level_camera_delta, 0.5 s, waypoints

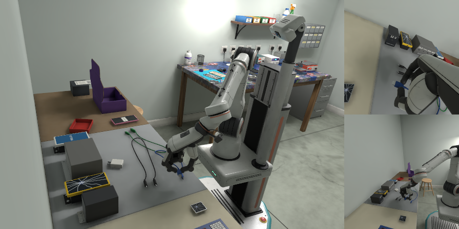R 82 667 845, 3 100 -8, -100 2 -4, 1, tips 25 51 154, 26 83 156, 9 64 89, -14 60 80, -31 60 72. Base. Camera 727, 4 44 90, 100 -8 0

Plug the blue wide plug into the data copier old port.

R378494531497565503499t502515492i503485492m500499500r500500500l501500500 B500500500
